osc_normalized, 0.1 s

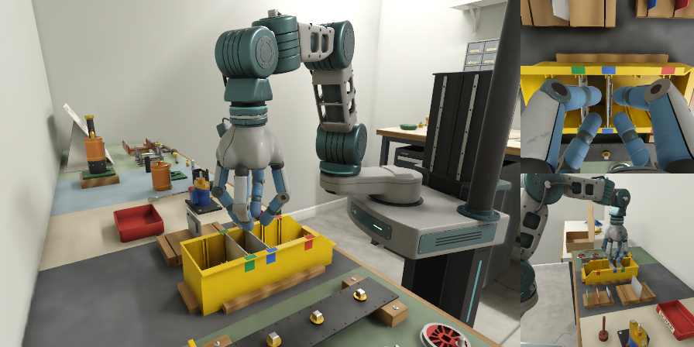R 538 221 975, -2 -4 -100, -88 47 0, 27, tips 0 -23 158, 23 0 157, 0 23 158, -23 0 157. Base. Camera 644 684 1188, -25 -93 -28, -97 26 -1

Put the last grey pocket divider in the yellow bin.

[0.074, -0.092, -0.004, 0.000, 0.000, 0.000, 0.66, 0.000, 0.000, 0.000, 0.000, 0.000, 0.000, 0.000, 0.000, 0.000, 0.000, 0.000, 0.000, 0.000, 0.000, 0.000]
